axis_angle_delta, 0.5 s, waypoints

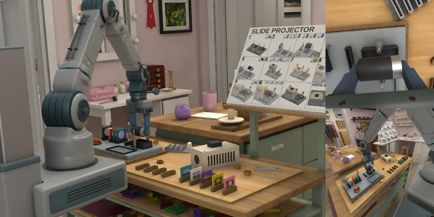R 539 168 109, -1 0 -100, -11 -99 0, 69. Base. Camera -792 -1128 505, 74 65 -17, 65 -76 -5

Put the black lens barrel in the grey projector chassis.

position: 0.0 -0.1 -0.8; rotation: 0.40 -0.91 -0.12 0.2; gripper: 5.9
base: 0.0 0.0 0.0
